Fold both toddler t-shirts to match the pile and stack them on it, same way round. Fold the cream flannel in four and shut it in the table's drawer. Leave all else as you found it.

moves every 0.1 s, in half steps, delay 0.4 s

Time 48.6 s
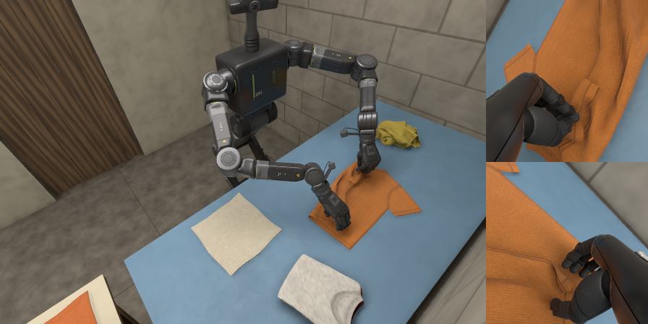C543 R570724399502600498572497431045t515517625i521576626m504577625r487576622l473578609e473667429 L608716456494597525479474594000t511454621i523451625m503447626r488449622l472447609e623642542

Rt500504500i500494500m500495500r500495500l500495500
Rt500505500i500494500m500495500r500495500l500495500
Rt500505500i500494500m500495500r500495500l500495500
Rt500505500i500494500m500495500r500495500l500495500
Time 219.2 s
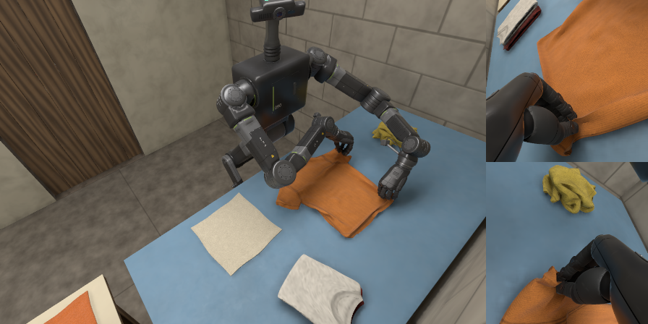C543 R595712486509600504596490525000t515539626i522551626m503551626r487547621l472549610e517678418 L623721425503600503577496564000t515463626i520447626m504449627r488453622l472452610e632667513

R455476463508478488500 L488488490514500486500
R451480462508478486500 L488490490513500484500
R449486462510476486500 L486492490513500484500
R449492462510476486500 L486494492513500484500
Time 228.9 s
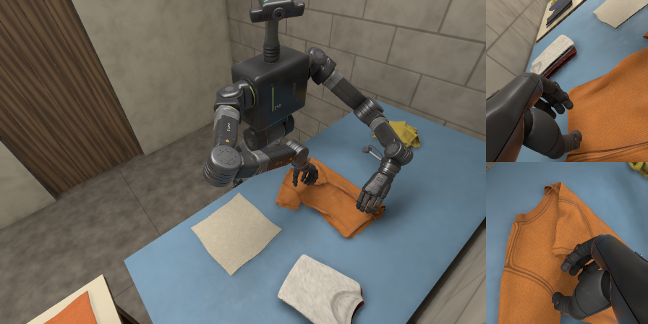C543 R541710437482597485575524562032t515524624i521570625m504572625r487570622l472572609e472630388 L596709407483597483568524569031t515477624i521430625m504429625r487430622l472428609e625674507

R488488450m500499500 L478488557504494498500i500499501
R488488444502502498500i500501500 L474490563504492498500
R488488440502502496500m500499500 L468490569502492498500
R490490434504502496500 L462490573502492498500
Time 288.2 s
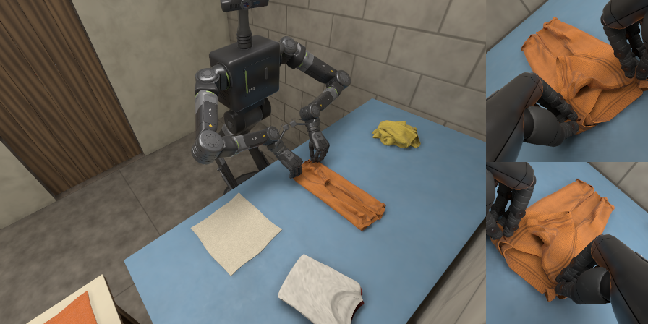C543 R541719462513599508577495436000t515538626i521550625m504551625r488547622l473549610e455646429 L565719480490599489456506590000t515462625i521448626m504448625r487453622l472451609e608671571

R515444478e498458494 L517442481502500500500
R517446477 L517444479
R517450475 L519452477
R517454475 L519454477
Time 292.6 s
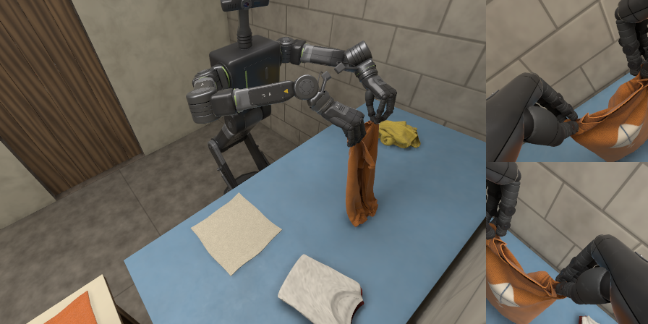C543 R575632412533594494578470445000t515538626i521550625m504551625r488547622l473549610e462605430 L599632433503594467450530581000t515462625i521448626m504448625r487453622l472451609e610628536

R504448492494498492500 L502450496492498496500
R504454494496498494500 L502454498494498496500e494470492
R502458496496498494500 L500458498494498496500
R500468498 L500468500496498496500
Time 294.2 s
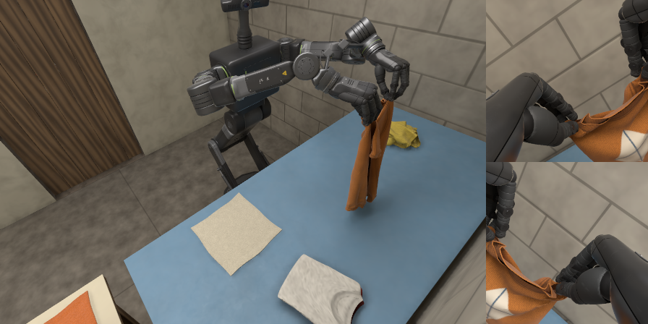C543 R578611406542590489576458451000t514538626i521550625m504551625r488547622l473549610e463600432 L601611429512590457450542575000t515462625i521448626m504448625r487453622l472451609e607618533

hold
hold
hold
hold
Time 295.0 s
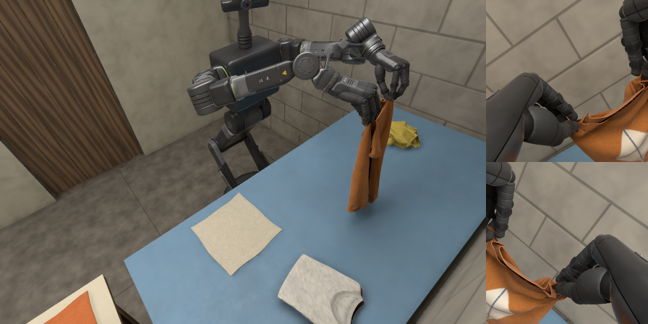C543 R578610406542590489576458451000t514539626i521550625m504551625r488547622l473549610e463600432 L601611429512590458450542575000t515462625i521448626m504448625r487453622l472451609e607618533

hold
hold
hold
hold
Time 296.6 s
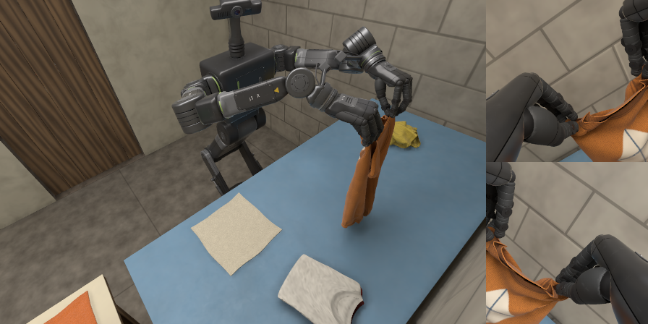C543 R570611379542590490577458452000t514539626i521550625m504551625r488547622l473549610e454600400 L593611403512590458449542575000t515462625i521448626m504448625r487453622l472451609e595618503

B534443505
B533445504
B530450503
B526456503
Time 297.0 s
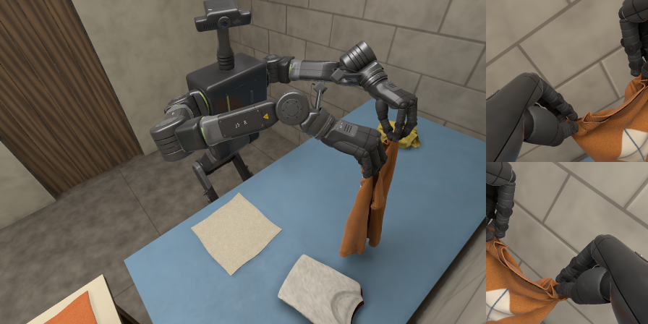C543 R561611353543590490577458453000t514539626i521550625m504551625r488547622l473549610e445600373 L584611376513590458448542574000t515462625i521448626m504448625r487453622l472451609e586618477

B522463503
B518470503
B513479502
B508487501
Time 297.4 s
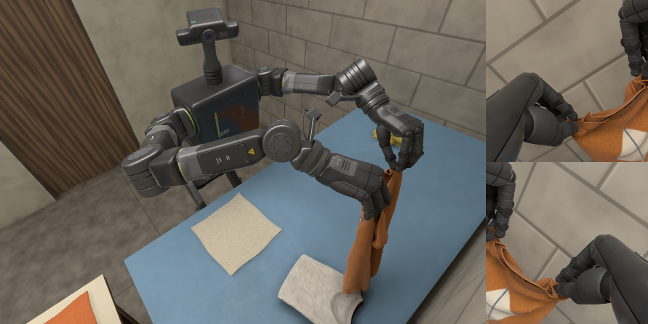C543 R554611328543590491578458454000t514539626i521550625m504551625r488547622l473549610e438600348 L576611352513590458447542574000t515462625i521448626m504448625r487453622l472451609e578618455

hold
hold
hold
hold
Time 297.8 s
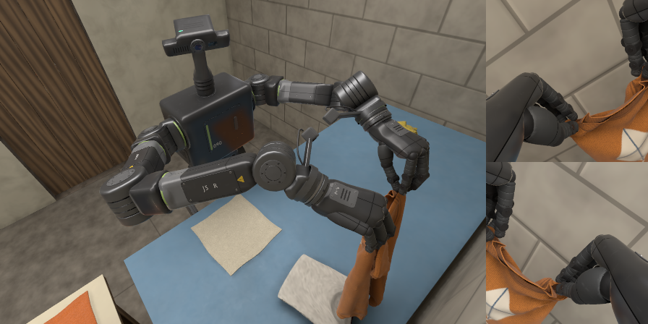C543 R551611316543590491578458454000t514539626i521550625m504551625r488547622l473549610e435600337 L573611340514590458446542573000t515462625i521448626m504448625r487453622l472451609e575618445

hold
hold
hold
hold
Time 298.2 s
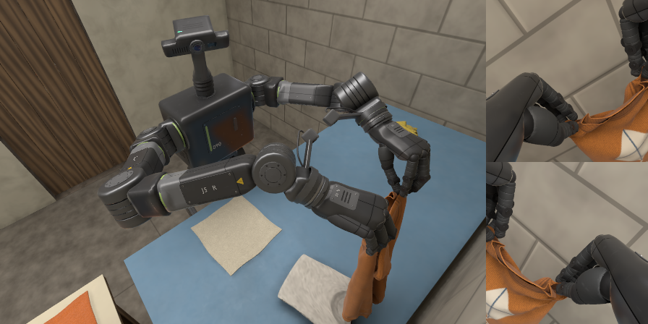C543 R551610317543590491578458455000t514539626i521550625m504551625r488547622l473549610e435600337 L573610341513590458446542573000t515462625i521448626m504448625r487453622l472451609e574618444

hold
hold
hold
hold
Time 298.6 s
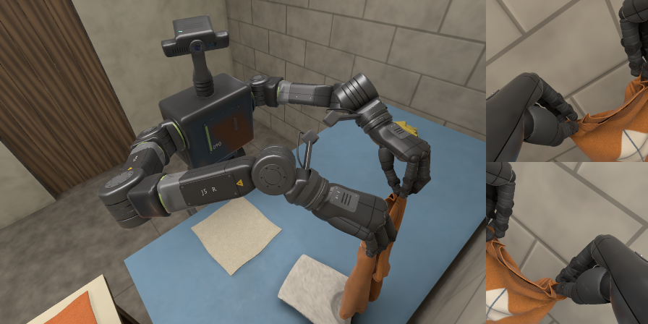C543 R551611316543590491578458454000t514539626i521550625m504551625r488547622l473549610e435600337 L573611340513590458446542573000t515462625i521448626m504448625r487453622l472451609e574618444

hold
hold
hold
hold
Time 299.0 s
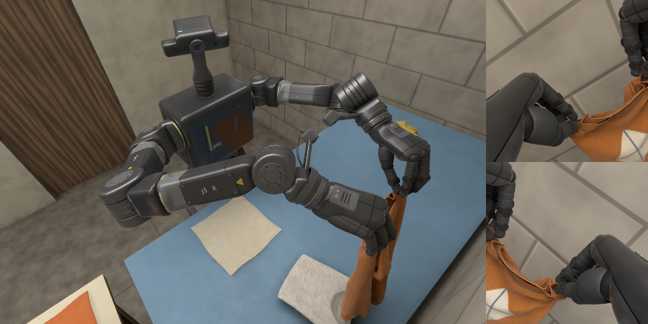C543 R551610316543590491578458454000t514539626i521550625m504551625r488547622l473549610e435600337 L573611340513590458446542573000t515462625i521448626m504448625r487453622l472451609e574618444

hold
hold
hold
hold
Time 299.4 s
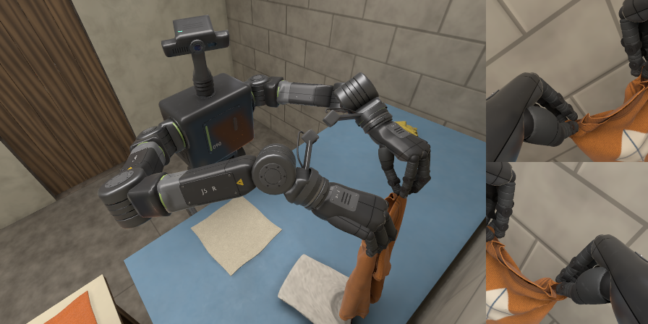C543 R551610316543590491578458454000t514539626i521550625m504551625r488547622l473549610e435600337 L573611340513590458446542573000t515462625i521448626m504448625r487453622l472451609e574618444

hold
hold
hold
hold
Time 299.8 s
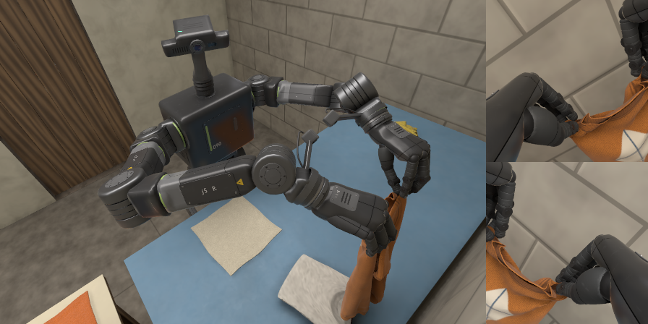C543 R551610316543590491578458454000t514539626i521550625m504551625r488547622l473549610e435600337 L573611340513590458446542573000t515462625i521448626m504448625r487453622l472451609e574618444

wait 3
R498502496500498498500 L496502496
R498506490498498498500 L494506490498498498500
R495510480498496496500 L492510484496496496500
R495510476498496494500 L489510480494496496500
R493512472498496494500 L489512478494496496500
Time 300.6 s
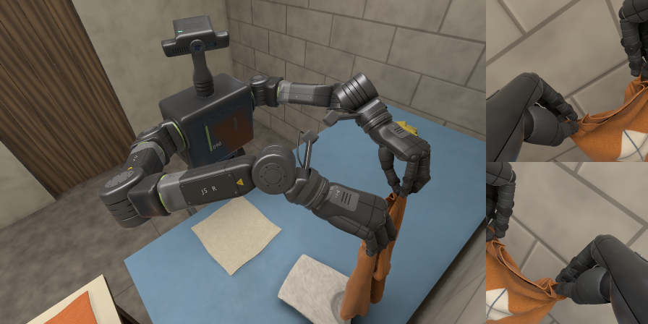C543 R551611316543590491579457455000t514539626i521550625m504551625r488547622l473549610e435600337 L573611340514590458446542573000t515462625i521448626m504448625r487453622l472451609e574618444

R495514474496494494500 L487514476496496496500
R495514474496494494500 L489514478496494496500
R495514474498494494500 L489512480494496496500
R495510478498496494500 L491512482496496496500
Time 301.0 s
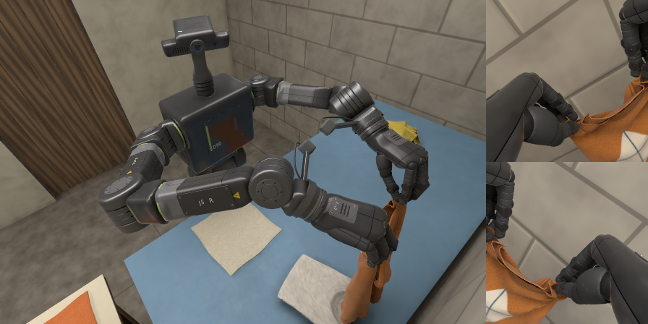C543 R550614310546588491578454458000t514539626i521550625m504551625r488547622l473549610e434604335 L571614335517588455445546570000t515462625i521448626m504448625r487453622l472451609e573620441

R496508484 L494508488496496498500
R498504494498498498500 L496504494498498498500
hold
hold
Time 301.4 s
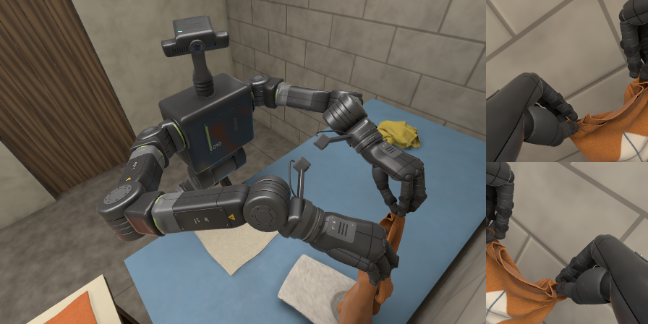C543 R550616305550586491578451461000t514539626i521550625m504551625r488547622l473549610e432608334 L570616331520586454445549567000t515462625i521448626m504448625r487453622l472451609e571622438

hold
hold
hold
hold
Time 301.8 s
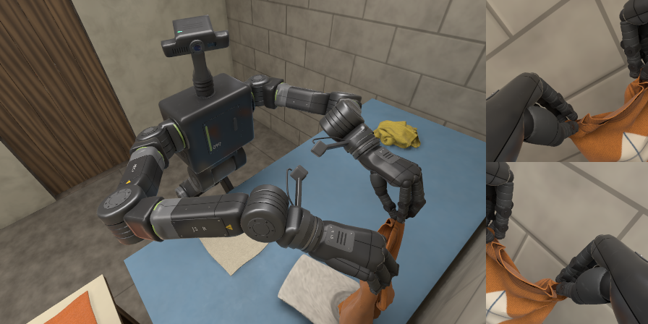C543 R549617304551586491578450462000t514539626i521550625m504551625r488547622l473549610e432609334 L569617330521586453444550566000t515462625i521448626m504448625r487453622l472451609e570622437

hold
hold
hold
hold
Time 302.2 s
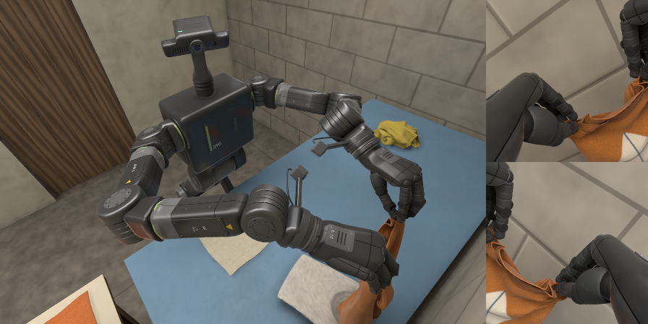C543 R549617304551586491578450462000t514539626i521550625m504551625r488547622l473549610e432609334 L569617330521586453444550566000t515462625i521448626m504448625r487453622l472451609e570622437

hold
hold
hold
hold
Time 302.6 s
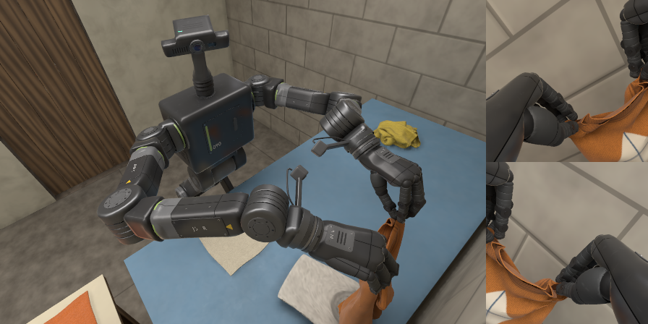C543 R549617304551586491578450462000t514539626i521550625m504551625r488547622l473549610e432609334 L569617330521586453444550566000t515462625i521448626m504448625r487453622l472451609e570622437

R500498504
R500506504 L500506504
R500516506 L498516504
R498522506 L498524504
R496522506 L498522504
R492522508 L494522508500500502500
R490522512502500500500 L488520512
R481518519502500502500e482502497 L481518519502500502500
R473516525502500504500e474498497 L473516523504500502500
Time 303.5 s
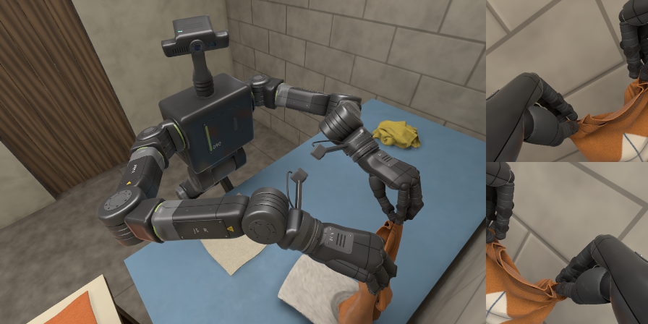C543 R549621305550586491578450462000t514539626i521550625m504551625r488547622l473549610e431611333 L569621330521586453444550566000t515462625i521448626m504448625r487453622l472451609e571625438

R467514529502500504500e468500497 L467518527504500504500
R467520529502500506500e472504497 L467518529504500504500
R469524527502500506500e470502499 L469524527506500504500
R471524525502500506500e474502499 L471524525506500504500e504506506
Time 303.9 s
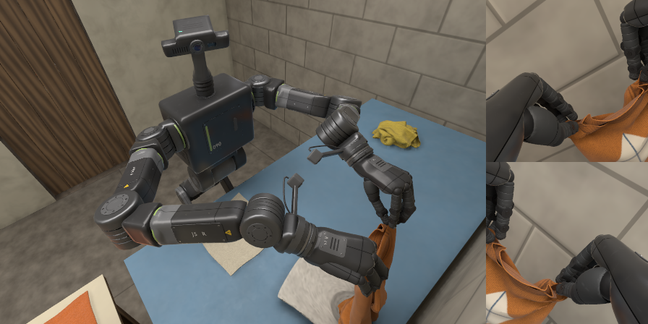C543 R547625307550586492578451462000t514539626i521550625m504551625r488547622l473549610e427612332 L567625332520586454444549567000t515462625i521448626m504448625r487453622l472451609e571627439

R471528525504500508500 L471530525506500506500e504508506
R471530527504498508500 L471530525506500506500
R471534527504498508500 L469534525506500506500
R471534527502500508500 L469534525506500506500
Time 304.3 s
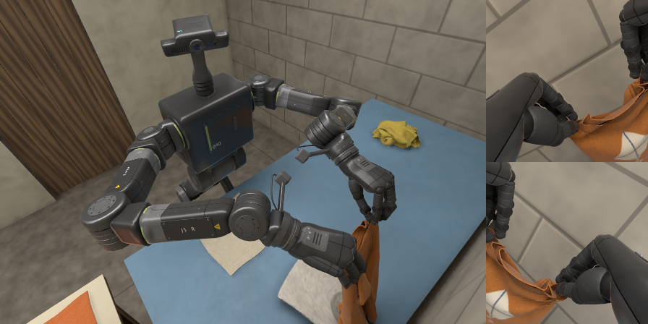C543 R540630312547588493580454461000t514539626i521550625m504551625r488547622l473549610e420612332 L560629337518588457443545568000t515462625i521448626m504448625r487453622l472451609e572629440

R471534525502500508500 L471534525506500506500
R471534527504500508500 L471534525506500506500
R471536525504500508500 L471536525508500506500
R471534525504500510500 L471534525508500506500
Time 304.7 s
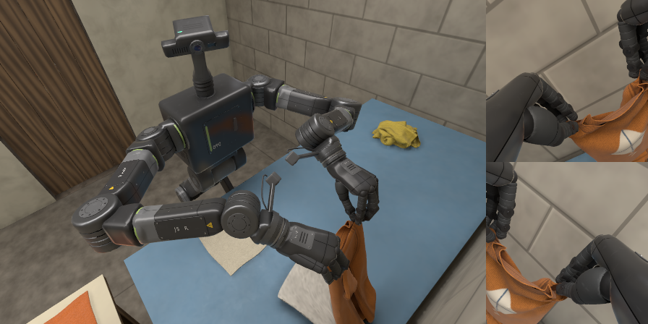C543 R534636317543590495582459460000t514539626i521550625m504551625r488547622l473549610e415614332 L554636342515591460441540570000t515462625i521448626m504448625r487453622l472451609e573632441

R473534525504500510500 L473534525508500506500
R473534525504500510500 L473534525506500506500
R475534525504500508500 L473534523506500506500
R475532523504500508500e484502502 L475534523506500506500e498512502
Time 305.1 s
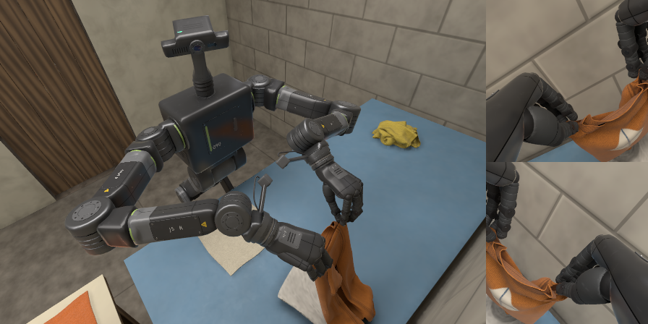C543 R528644321538593497584464459000t514539626i521550625m504551625r488547622l473549610e411617332 L548644346511593465439535572000t515462625i521448626m504448625r487453622l472451609e573636441

R477532521502498508500 L475532521506500506500
R479532519502498508500 L479532519508500506500
R481534519504500510500 L481532517510500508500
R485530518506500512500 L482530515510500510500
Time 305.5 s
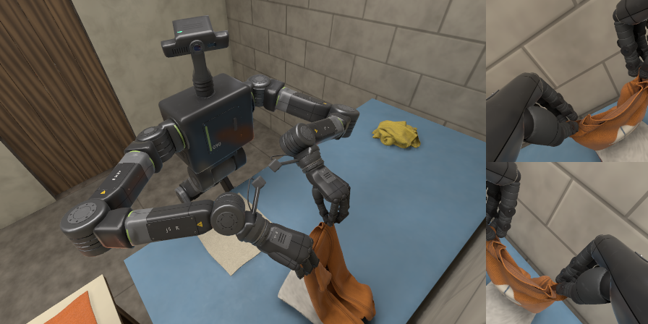C543 R523651326532595500586471458000t514539626i521550625m504551625r488547622l473549610e407618332 L543651351508595469438529573000t515462625i521448626m504448625r487453622l472451609e572639441

R487528516506500514500 L484528514510500510500
R486528514506500514500 L486528514510500510500
R488526512504500512500 L488524512508500508500
R490522512504500510500 L490522510508500508500
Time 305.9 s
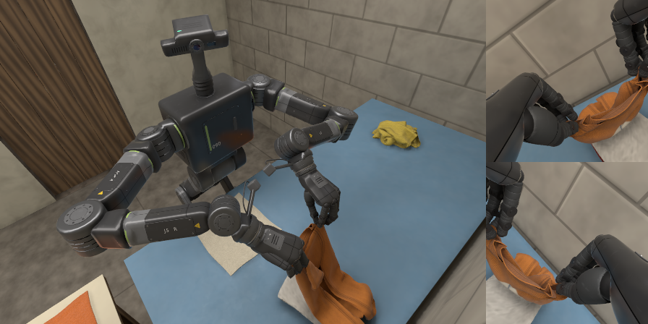C543 R518658329527596503587477457000t514539626i521550625m504551625r488547622l473549610e405619332 L538658354504597474437522574000t515462625i521448626m504448625r487453622l472451609e572642441

R492518510504500510500 L490520510508500506500
R492514508504500508500 L492516508506500506500
R496508506 L496508506
L498502504
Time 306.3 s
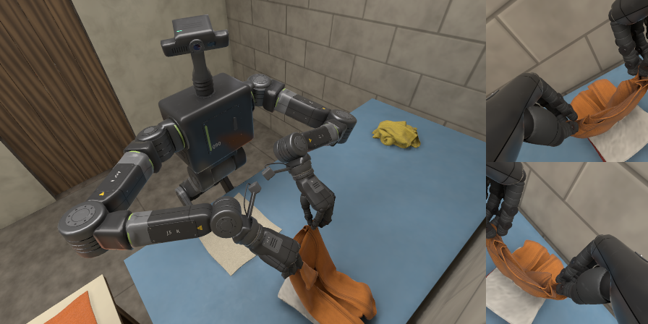C543 R516664331518598507589486457000t514539626i521550625m504551625r488547622l473549610e406620332 L535664356498598480436514575000t515462625i521448626m504448625r487453622l472451609e571645441

hold
hold
hold
hold
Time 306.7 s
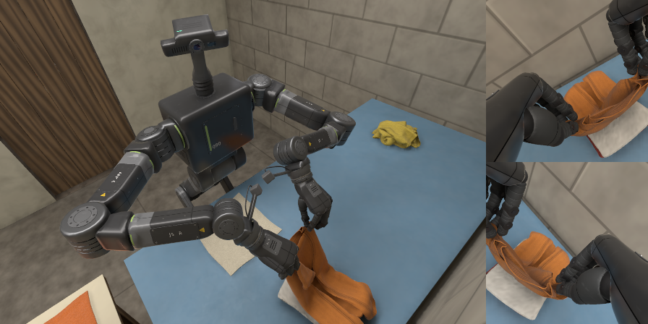C543 R514667332514599509589491456000t514539626i521550625m504551625r488547622l473549610e407620332 L534667357495599484435509576000t515462625i521448626m504448625r487453622l472451609e570646441

L502498502
hold
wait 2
R496490506 L496492506
R492484508 L492484510
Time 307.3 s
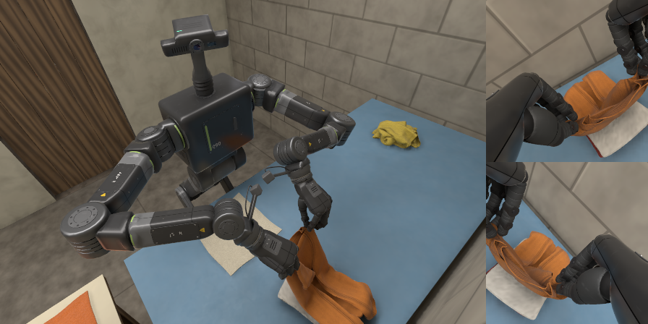C543 R514667332514599509590491456000t514539626i521550625m504551625r488547622l473549610e407620332 L534667357495599484436509576000t515462625i521448626m504448625r487453622l472451609e570646441

R488478512500500502500 L488478514
R486478514 L487478516502500500500
R485476516 L485478516
R483478517500500502500 L483478517502500502500e500482492
R481478517e482486505 L481478517
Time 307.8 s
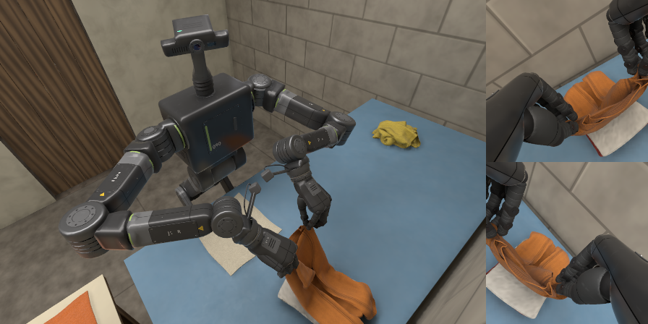C543 R513665333514599509590491456000t514539626i521550625m504551625r488547622l473549610e406619332 L533665358495599484435509576000t515462625i521448626m504448625r487453622l472451609e570645440

R479480519500500504500 L479480519502500502500
R477482521 L477482521
R477486521 L477486523502502502500e500484492
R475490521500500502500 L477490523e502470494
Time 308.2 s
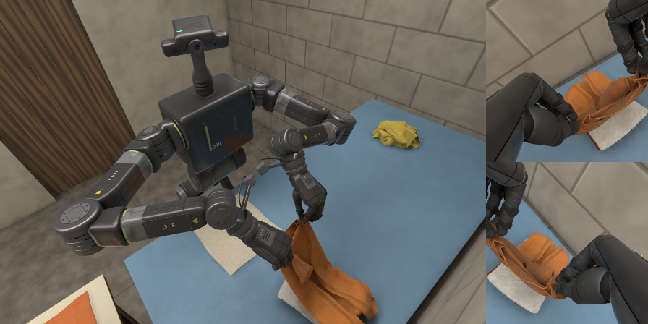C543 R510661336513599509590492456000t514539626i521550625m504551625r488547622l473549610e403618333 L529661361494599485435507576000t515462625i521448626m504448625r487453622l472451609e570642439

R475494523502498504500 L475494523504500502500e506462498
R473498523 L473500523504500502500e504462498
R473506525502500504500 L473508525504500502500e502466498
R473514525502500504500 L471516525504500502500e502474498
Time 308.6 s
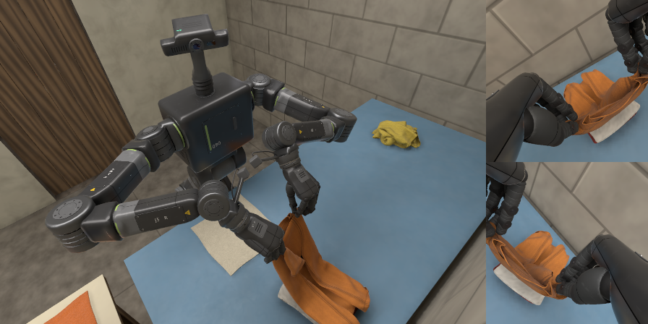C543 R505659339511599509590494456000t514539626i521550625m504551625r488547622l473549610e399617334 L525659365493599486436506577000t515462625i521448626m504448625r487453622l472451609e570639438

R473518525502500504500 L473518525502500504500e500488498
R473526525502500506500 L473524525504500504500e496502494
R475526523 L475524523e496498494
R477524521500500504500 L477524521502500502500e498486496
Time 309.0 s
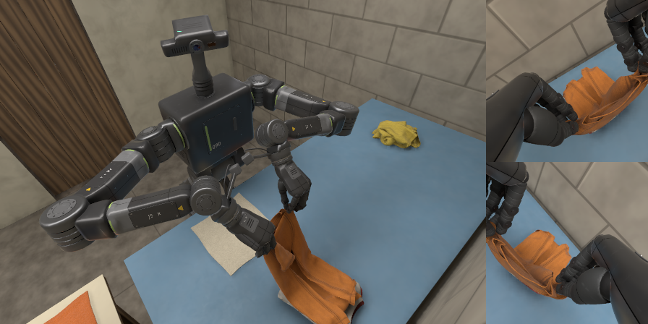C543 R499660344509599511590496456000t514539626i521550625m504551625r488547622l473549610e395617335 L519660369492599489436503576000t515462625i521448626m504448625r487453622l472451609e571632438

R479524519 L479524519e498490496
R481526519 L481524519502500502500
R483526517 L483526517
R484526514 L486526514
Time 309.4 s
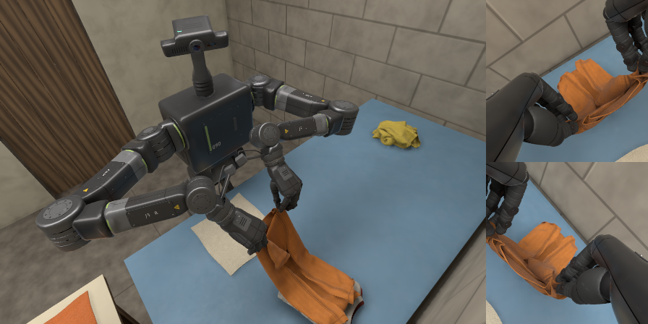C543 R494665348507599512590499456000t514539626i521550625m504551625r488547622l473549610e392619336 L514665373490599491436501577000t515462625i521448626m504449625r487453622l472451609e570631437

R486526512 L486526512
R488526512 L488524512
R490524510e490504502 L488526512
R490522510 L490524510
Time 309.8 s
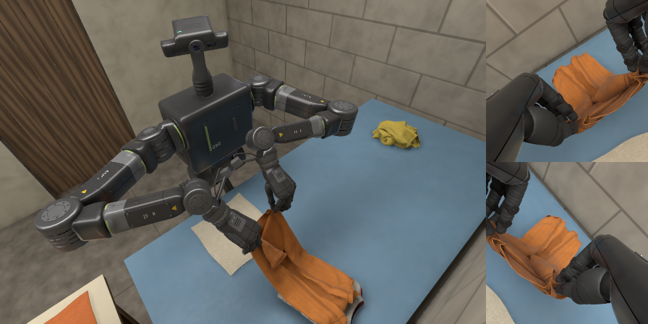C543 R490671350506599512590500456000t514539626i521550625m504551625r488547622l473549610e388622337 L510671376489599492436499576000t515462625i521448626m504449625r487453622l472451609e569633436

R492520510 L492522508
R494518508 L494520508
R496514506 L496514506
R498508504 L498508504
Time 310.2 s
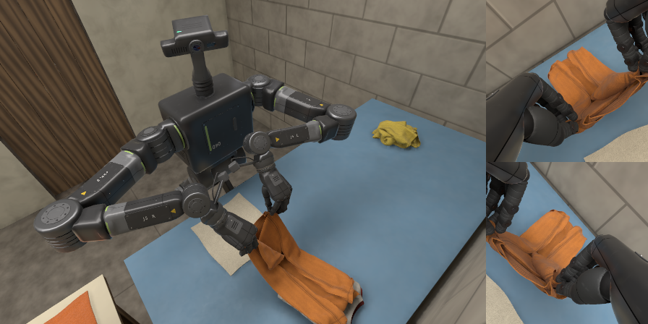C543 R488676352506599512590500456000t514539626i521550625m504551625r488547622l473549610e387623338 L508676378489599492436500576000t515462625i521448626m504449625r487453622l472451609e568636435

hold
hold
hold
hold
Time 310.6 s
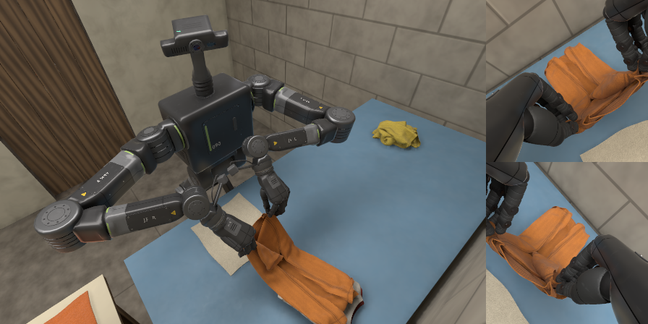C543 R487679353506599512590500456000t514539626i521550625m504551625r488547622l473549610e386624338 L507679379489599492436500576000t515462625i521448626m504449625r487453622l472451609e568638435

R506494498 L508494498
R512492494 L514492494498500500500
R518490489 L518490489
R522490487 L520488487
R524490485 L524488485
R523488483 L525488483
